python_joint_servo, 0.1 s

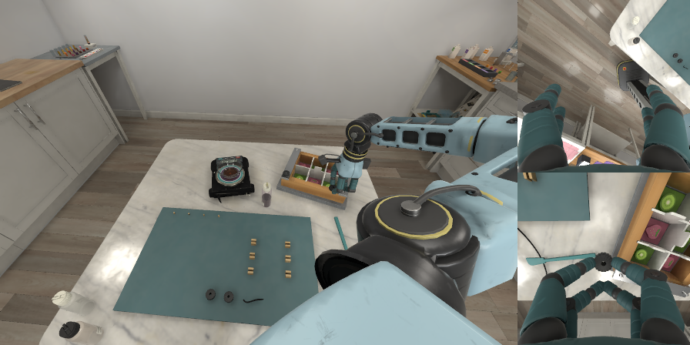R joints 66 118 -89 113 -87 66 -138, 250 -545 141, 0 1 -100, 68 -74 -1, 18, tips 19 -17 129, 19 17 130, -19 5 127, -19 -5 127. L joints 169 69 -135 102 121 -115 109, 358 370 475, 0 0 -100, -19 -98 0, 112, tips 19 66 131, 19 -66 131, -19 -66 131, -19 66 131. Torso joints 811. Base. Head -43 46. Camera 110 -56 653, 51 -48 -71, -68 -73 0
right.servo_j([1.144, 2.063, -1.561, 1.973, -1.516, 1.157, -2.417])
right.gripper.move(0.018)
right.move_thumb(0.019, -0.017, 0.129)
right.move_index(0.019, 0.017, 0.130)
right.move_middle(-0.019, 0.005, 0.127)
right.move_ring(-0.019, -0.005, 0.127)
left.servo_j([2.952, 1.196, -2.353, 1.785, 2.104, -2.010, 1.902])
left.gripper.move(0.112)
left.move_thumb(0.019, 0.066, 0.131)
left.move_index(0.019, -0.066, 0.131)
left.move_middle(-0.019, -0.066, 0.131)
left.move_ring(-0.019, 0.066, 0.131)
torso.move(0.811)
base.move(0.000, 0.000, 0.000)
head.move(-0.750, 0.795)

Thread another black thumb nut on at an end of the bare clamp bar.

right.servo_j([1.135, 2.039, -1.619, 1.752, -1.448, 1.108, -2.617])
right.gripper.move(0.004)
right.move_thumb(0.019, 0.004, 0.119)
right.move_index(0.019, -0.018, 0.110)
right.move_middle(-0.019, -0.017, 0.113)
right.move_ring(-0.019, 0.017, 0.113)
left.servo_j([2.952, 1.195, -2.353, 1.785, 2.104, -2.010, 1.902])
